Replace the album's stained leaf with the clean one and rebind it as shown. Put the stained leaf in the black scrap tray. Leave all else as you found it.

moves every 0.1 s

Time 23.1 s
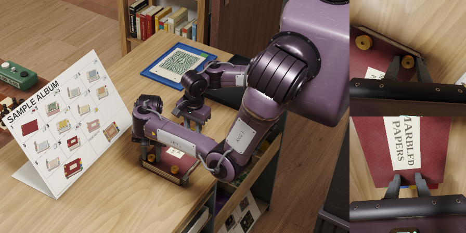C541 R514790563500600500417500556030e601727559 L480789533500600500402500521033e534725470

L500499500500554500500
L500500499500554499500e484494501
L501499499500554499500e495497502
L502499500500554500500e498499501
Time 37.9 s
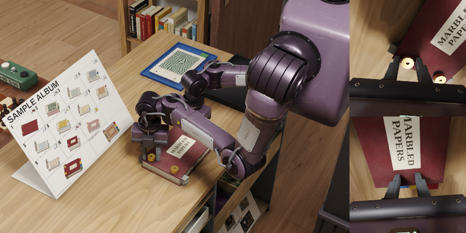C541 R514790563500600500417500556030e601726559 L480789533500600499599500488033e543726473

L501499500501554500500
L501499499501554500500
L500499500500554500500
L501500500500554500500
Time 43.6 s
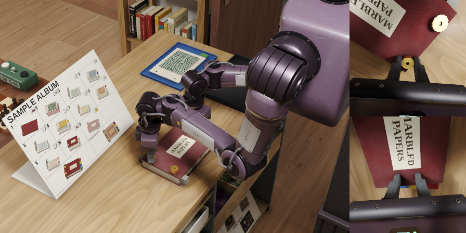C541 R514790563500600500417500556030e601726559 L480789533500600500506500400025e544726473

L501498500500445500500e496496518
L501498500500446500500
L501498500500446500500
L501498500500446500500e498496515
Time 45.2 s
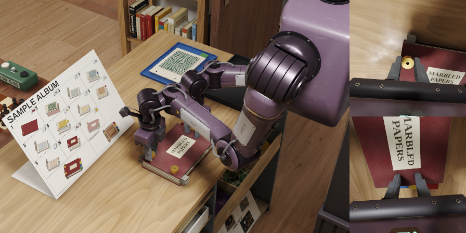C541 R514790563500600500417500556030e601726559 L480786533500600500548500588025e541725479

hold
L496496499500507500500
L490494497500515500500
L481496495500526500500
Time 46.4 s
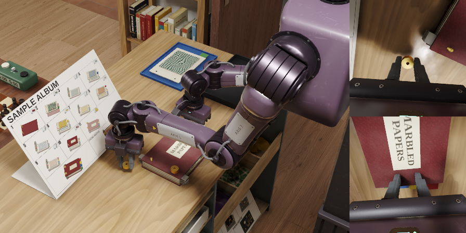C541 R514790563500600500417500556030e601726559 L460794528500600500595499470025e533723479

L501516501501509500500
L501509500
L501502499500501501500
hold
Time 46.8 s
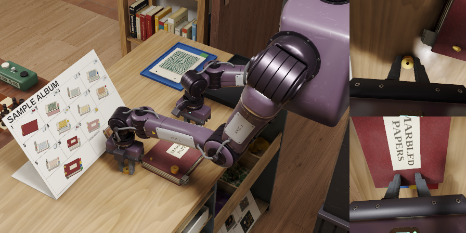C541 R514790563500600500417500556030e601726559 L460799529500600500592500462025e533723480

hold
L501499500500499500511
hold
hold
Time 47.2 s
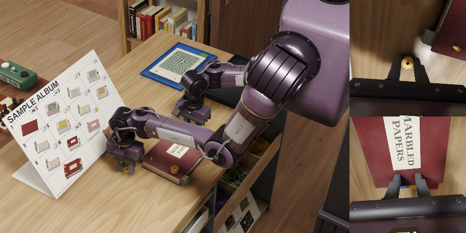C541 R514790563500600500417500556030e601726559 L460799528500600500592500462026e533723480

hold
L501499500500502500500
L501498500500510500500
L501497500500520500500
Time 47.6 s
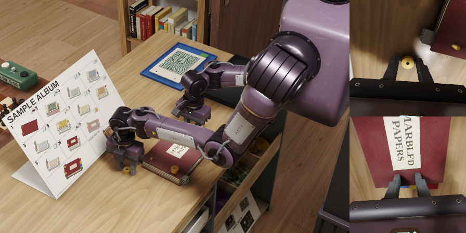C541 R514790563500600500417500556030e601726559 L460799529500600500590500456036e533723479

L501496500500532500500
L501494500500543500500
L501493499500550500500
L501493499500554500500
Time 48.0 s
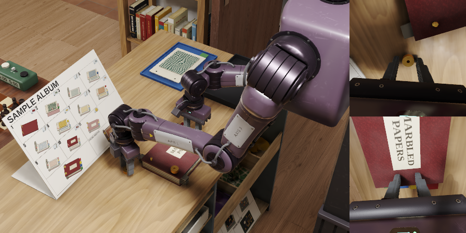C541 R514790563500600500417500556030e601726559 L460797529500600500548500412036e532723476

L501493499500555500500
L501493500500556500500e486497494
L501493500500555500500
L501493500500555499500
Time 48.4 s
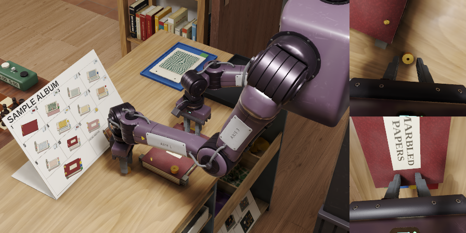C541 R514790563500600500417500556030e601727559 L460794529499600500475500403036e528723472

L501493500500556499500
L501493500500556500500
L503492499500555500500
L506491499500555500500
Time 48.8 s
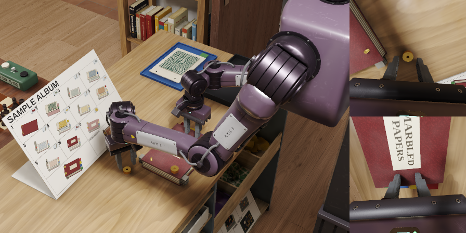C541 R514790563500600500417500556030e601727559 L461791528500600500407500464036e522721471

L512488498500555500500
L519485497500555499500
L524485496500556499500e512505505
L527488495500556500500e529511510
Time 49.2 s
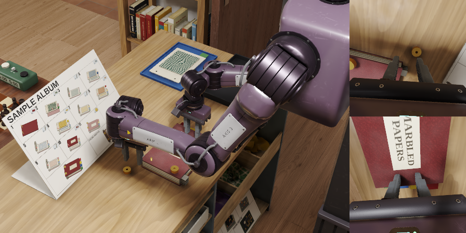C541 R514790563500600500417500556030e601726559 L467785527500600501412500547036e522721470

L530493494499555500500e535512509
L531496493499555500500e535509506
L531499494499556500500e534508502
L531500494500556500500e533507498
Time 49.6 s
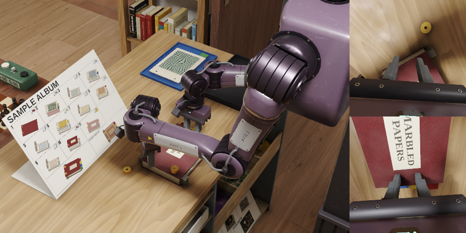C541 R514790563500600500417500556030e601726559 L480783525500600500478500597036e539726473

L531499493500556500500e531505495
L531499493500555500500e529503492
L528500494500551500500e525503490
L524500495499544500500e520502490
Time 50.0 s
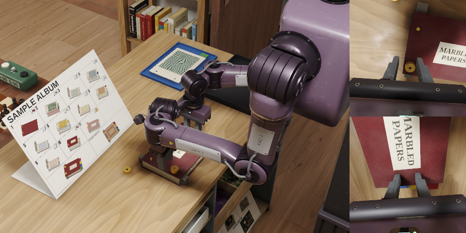C541 R514790563500600500417500556030e600726559 L493783522500600500556500583036e552728470

L518500496499533500500e514501492
L513500498500522500500e508500495
L506500499500511500500e503500498
hold
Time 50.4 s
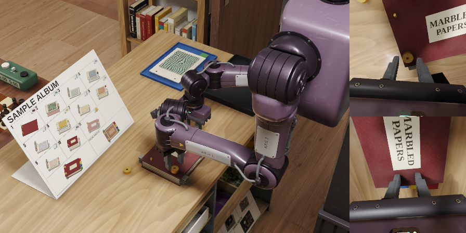C541 R514790563500600500417500556030e600726559 L499783521500600500582500558036e557728467

hold
L501499500
L501500500
L501506500
L501512500
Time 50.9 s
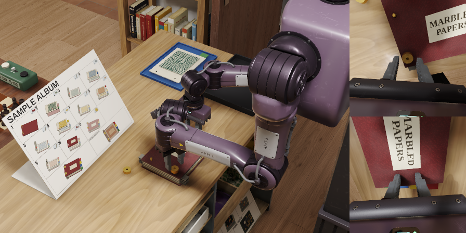C541 R514790563500600500417500556030e600727559 L499785521500600500582500558036e556728465

L501513500e487501482
L501511500e489500484
L502507499e492499492
L501502500501500500500
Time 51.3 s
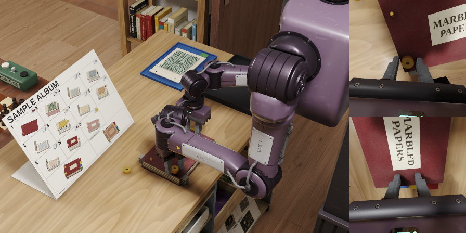C541 R514790563500600500417500556030e600726559 L499790521500600499582500558036e551728459

hold
hold
L501499500500500500464
hold
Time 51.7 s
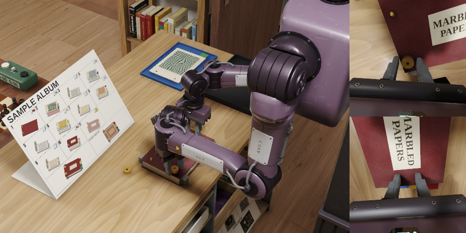C541 R514790563500600500417500556030e600726559 L499790521500600500582500558036e551728459

hold
hold
hold
hold
L501499500500496500500
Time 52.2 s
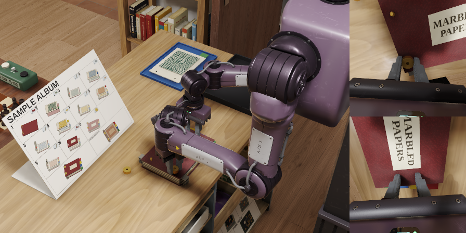C541 R514790563500600500417500556030e600726559 L499790521500600500582500558023e551728459

L501499500500477500500
L501499500500456500500
L501499500500447500500
L501499500500446500500
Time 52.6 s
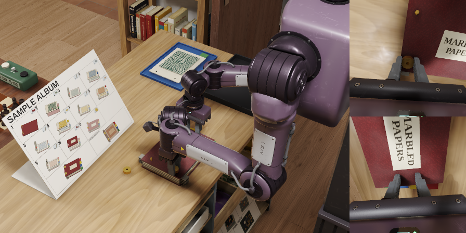C541 R514790563500600500417500556030e600726559 L499790521500600500539500592023e554728457

L501499500500445500500
L501499500500445500500
L501499500500445500500
L501499500500445500500
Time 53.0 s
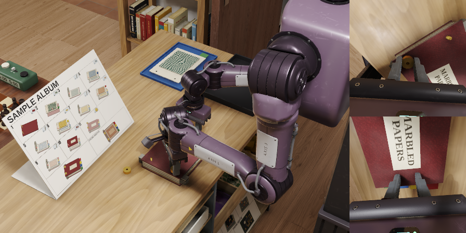C541 R514790563500600500417500556030e600726559 L499790521500600500468500595023e558728455

L501499500500446500500
L501499500500445500500
L501499500500445500500
L501499500500446500500
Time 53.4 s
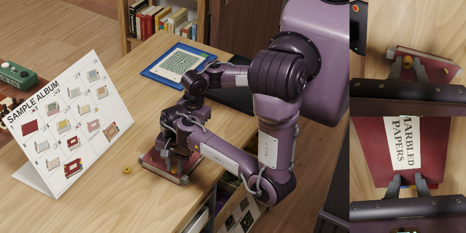C541 R514790563500600500417500556030e600726559 L499789521500600500408500539023e559728453

L501499500500446500500
L501499500500446500500
L501499500500446500500
L501499500500446500500
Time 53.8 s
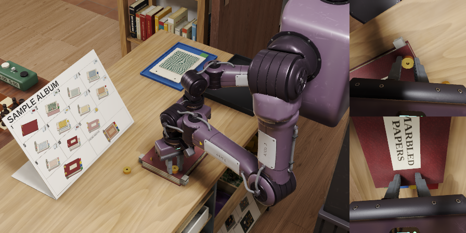C541 R514790563500600500417500556030e600726559 L499789521500600500414500449023e559728453

L501499500500445500500
L501499500500445500500
L501499500500446500500
L501499500500446500500
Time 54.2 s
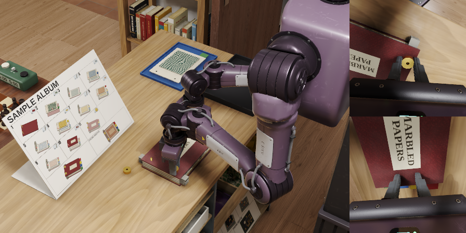C541 R514790563500600500417500556030e600726559 L499789521500600500480500402023e557728455

L501499500500446500500e493501514
L501499500500446500500
L500499500500445500500
L501499500500445500500
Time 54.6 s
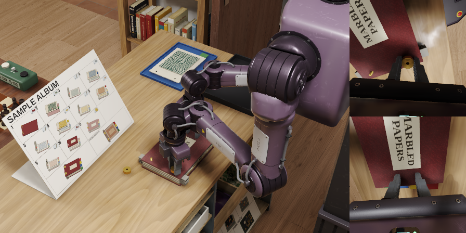C541 R514790563500600500417500556030e600726559 L499789521500600500550500414023e554728460

L501499500500446500500e497500509
L501499500500446500500e499500502
L501499500500446500500e499500500
L501499500500445500500e499500502
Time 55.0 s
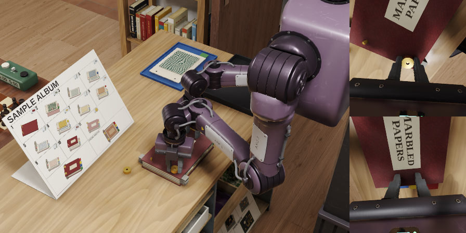C541 R514790563500600500417500556030e600726559 L499789521500600500599500489023e554728462

L501499500500445500500e499500502
L501499500500446500500e499500501
L501499500500445500500e499500500
L501499500500449500510e499500502
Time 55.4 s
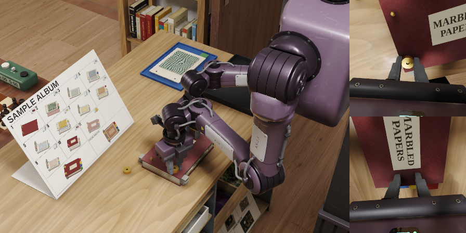C541 R514790563500600500417500556030e600726559 L499789521500600500574500567023e554728462

L501499500500468500500
hold
hold
L500499500500504500500
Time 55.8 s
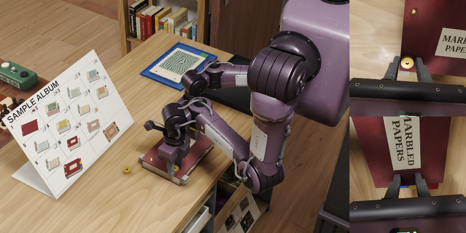C541 R514790563500600500417500556030e600726559 L499789521500600500553500585033e554728463

L500500499500523500500
L501500499500544500500
L501499499500553500500
L501499500500555500500
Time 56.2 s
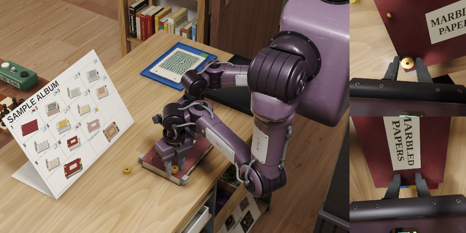C541 R514790563500600500417500556030e600726559 L499789521500600500584500554033e554728459

L501499500501555500500
L501500500501554500500
L501499500501554500500
L501500499500554500500
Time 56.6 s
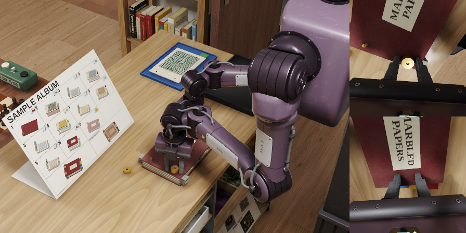C541 R514790563500600500417500556030e600726559 L499789521500600500593500463033e557728455

L500500500500554501500
L500500500500554500500
L501499500500555500500
L501499500501554500500
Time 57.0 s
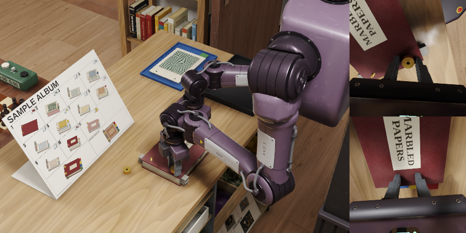C541 R514790563500600500417500556030e600726559 L499789521500600500535500406033e558728453

L501499500500554500500
L501499500500554500500
L500500500500554500500
L501500500500554500500
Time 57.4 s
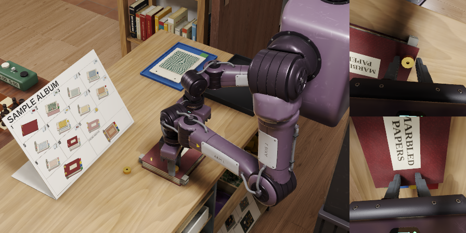C541 R514790563500600500417500556030e600726559 L499789521500600500454500411033e559728453

L501499500500554500500
L501499500500555500500
L501500500500555500500
L501500500500554500500
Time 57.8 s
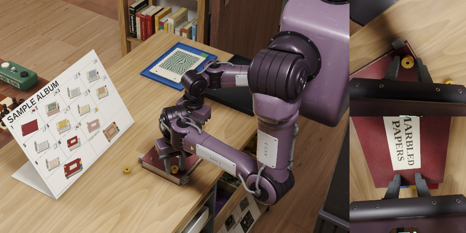C541 R514790563500600500417500556030e600726559 L499789521500600500403500475033e558728454

L501499500500554500500
L501499500500554500500e489501512
L501499500500554500500
L501500500499554500500
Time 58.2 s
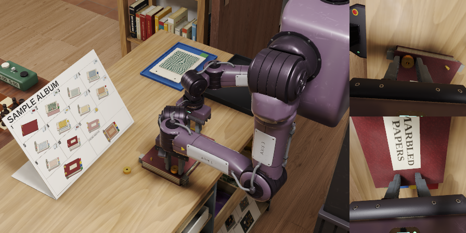C541 R514790563500600500417500556030e600727559 L499789521500600500411499546033e554728458

L501500500499554500500
L500499500500554500500e495500505
L501499500500554499500e501500502
L502500500500555500500e500499501
